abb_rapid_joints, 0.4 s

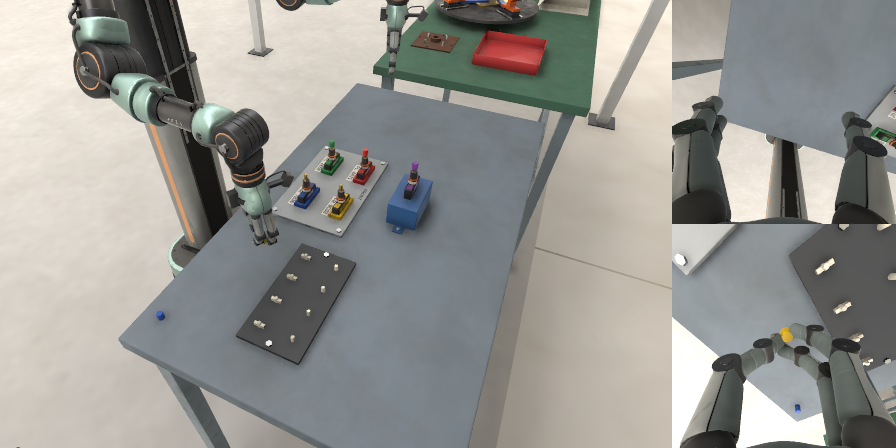R joints 12 25 77 24 -88 26, 477 -418 889, 2 -1 -100, 85 -52 2, 0, tips 0 -8 144, 12 14 147, -12 -1 142. L joints 19 4 93 4 -111 109, 509 257 995, 0 0 -100, 31 -95 0, 126, tips 0 75 145, 12 -74 147, -12 -74 147. Torso joints 885. Base. Camera 869 -894 1512, -30 64 -70, 91 42 0
T_ROB_R: MoveAbsJ [11.8,24.7,76.6,23.5,-88.5,26.1], vmax, fine, tool0;
T_ROB_R: g_MoveTo 0.0;
T_ROB_R: Set_thumb [0.0,-8.0,144.2];
T_ROB_R: Set_index [11.5,13.5,146.8];
T_ROB_R: Set_middle [-11.5,-0.9,142.4];
T_ROB_L: MoveAbsJ [18.8,3.5,92.9,3.6,-111.4,108.5], vmax, fine, tool0;
T_ROB_L: g_MoveTo 126.1;
T_ROB_L: Set_thumb [0.0,75.1,145.5];
T_ROB_L: Set_index [11.5,-74.1,146.5];
T_ROB_L: Set_middle [-11.5,-74.1,146.5];
Set_torso [884.7];
Set_base [0.0,0.0,0.0];

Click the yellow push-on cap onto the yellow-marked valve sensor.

T_ROB_R: MoveAbsJ [17.1,9.6,79.8,7.6,-94.2,23.4], vmax, fine, tool0;
T_ROB_R: g_MoveTo 0.5;
T_ROB_R: Set_thumb [0.0,6.4,137.0];
T_ROB_R: Set_index [11.5,-8.2,136.6];
T_ROB_R: Set_middle [-11.5,-6.8,138.9];
T_ROB_L: MoveAbsJ [18.8,3.5,93.0,3.6,-111.4,108.5], vmax, fine, tool0;
